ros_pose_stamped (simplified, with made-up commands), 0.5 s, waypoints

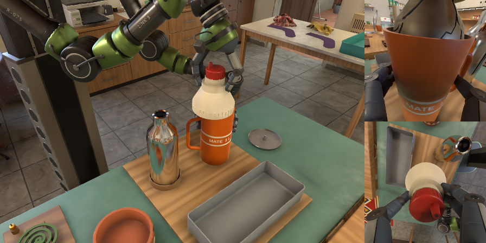R 646 62 1215, 0 0 -100, -100 -6 0, 56, tips 0 -36 145, 12 37 147, -12 37 146. L 607 155 1003, 55 -81 -19, -83 -56 0, 96, tips 0 55 145, 12 -58 146, -12 -58 146. Base. Camera 936 -453 1520, -49 64 -59, 80 60 -1
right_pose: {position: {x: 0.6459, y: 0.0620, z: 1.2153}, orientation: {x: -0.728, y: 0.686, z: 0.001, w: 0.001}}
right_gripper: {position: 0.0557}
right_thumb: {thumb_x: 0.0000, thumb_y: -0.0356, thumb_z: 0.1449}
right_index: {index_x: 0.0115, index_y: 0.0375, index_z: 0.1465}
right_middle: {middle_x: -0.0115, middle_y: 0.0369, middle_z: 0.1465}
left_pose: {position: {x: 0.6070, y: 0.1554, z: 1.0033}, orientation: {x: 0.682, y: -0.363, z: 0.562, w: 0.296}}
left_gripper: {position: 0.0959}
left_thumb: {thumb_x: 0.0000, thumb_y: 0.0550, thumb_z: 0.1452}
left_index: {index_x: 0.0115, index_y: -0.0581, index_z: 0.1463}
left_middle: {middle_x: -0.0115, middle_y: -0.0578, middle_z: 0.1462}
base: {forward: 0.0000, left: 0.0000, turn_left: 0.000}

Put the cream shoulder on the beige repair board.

right_pose: {position: {x: 0.6582, y: 0.0258, z: 1.0121}, orientation: {x: -0.568, y: 0.823, z: 0.000, w: 0.001}}
right_gripper: {position: 0.0411}
right_thumb: {thumb_x: 0.0000, thumb_y: -0.0107, thumb_z: 0.1381}
right_index: {index_x: 0.0115, index_y: 0.0160, index_z: 0.1423}
right_middle: {middle_x: -0.0115, middle_y: 0.0155, middle_z: 0.1424}
left_pose: {position: {x: 0.6068, y: 0.1556, z: 1.0031}, orientation: {x: 0.681, y: -0.363, z: 0.562, w: 0.297}}
left_gripper: {position: 0.0809}
left_thumb: {thumb_x: 0.0000, thumb_y: 0.0279, thumb_z: 0.1437}
left_index: {index_x: 0.0115, index_y: -0.0342, index_z: 0.1467}
left_middle: {middle_x: -0.0115, middle_y: -0.0340, middle_z: 0.1466}
base: {forward: 0.0002, left: 0.0000, turn_left: 0.000}
